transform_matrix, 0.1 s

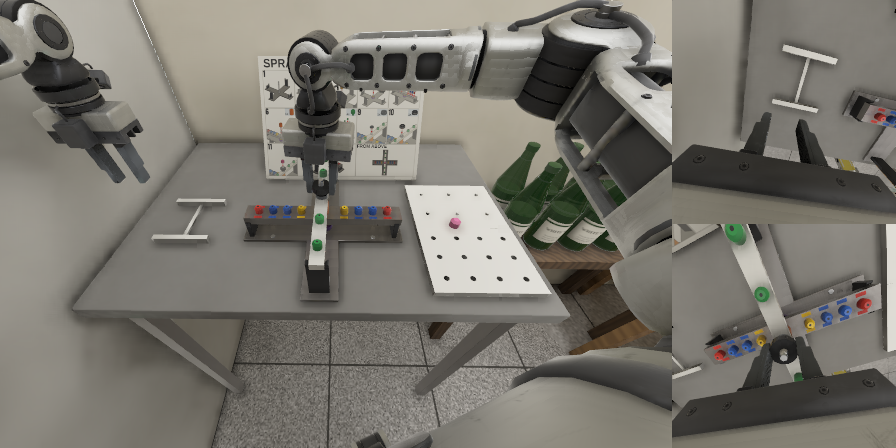R 490 -133 115, 0 1 -100, -48 -88 -1, 32. L 599 195 148, -1 0 -100, -35 -93 0, 36. Base. Head -20 46. Camera 115 -27 418, 65 -24 -72, -34 -94 0
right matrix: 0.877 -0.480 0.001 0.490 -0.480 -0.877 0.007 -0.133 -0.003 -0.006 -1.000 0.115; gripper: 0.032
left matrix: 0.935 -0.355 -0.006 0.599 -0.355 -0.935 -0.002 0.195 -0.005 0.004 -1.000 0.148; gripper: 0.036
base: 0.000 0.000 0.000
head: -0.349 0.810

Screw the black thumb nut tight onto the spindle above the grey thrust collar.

right matrix: 0.512 -0.859 0.004 0.490 -0.859 -0.512 0.006 -0.135 -0.003 -0.006 -1.000 0.115; gripper: 0.001
left matrix: 0.935 -0.355 -0.006 0.600 -0.355 -0.935 -0.001 0.194 -0.005 0.004 -1.000 0.148
